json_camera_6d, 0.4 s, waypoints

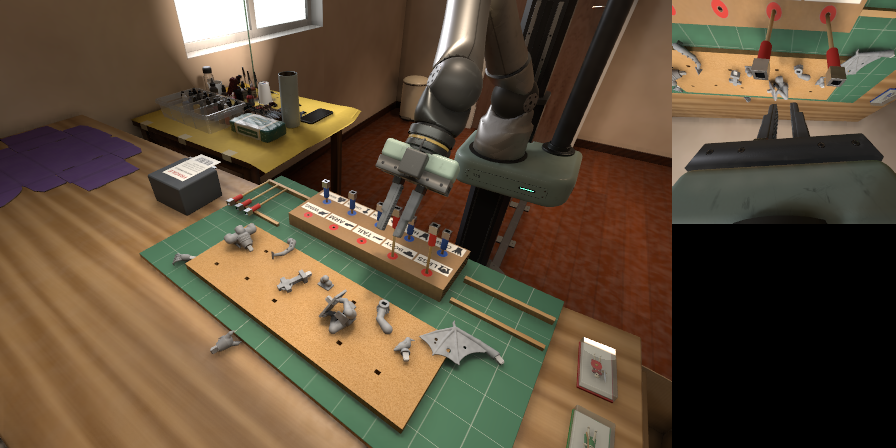R 85 3 540, -39 91 12, 84 41 -36, 17. Base. Camera 491, 0 -79 -61
{"arm": {"position": [0.085, 0.003, 0.540], "rotation": [0.379, 0.041, 0.924, 0.839, 0.407, -0.362], "gripper": 0.017}, "base": [0.000, 0.000, 0.000]}

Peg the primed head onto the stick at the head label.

{"arm": {"position": [-0.061, 0.080, 0.535], "rotation": [0.082, 0.097, 0.992, 0.847, 0.517, -0.121], "gripper": 0.017}, "base": [0.000, 0.000, 0.000]}
